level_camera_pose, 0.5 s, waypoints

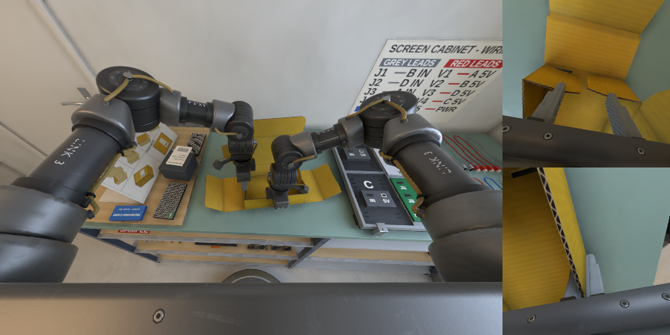R 97 625 304, 0 100 0, 12 0 -99, 3. L -31 557 373, 0 100 0, -11 0 99, 59. Base. Head 0 52. Camera 646, 0 79 62, 100 0 0
R524656326500600500512500401003 L492639343500600500489500599059 B500500500 E500500

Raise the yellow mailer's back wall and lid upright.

R524647326500600500511500401038 L492642344500600500489500599060
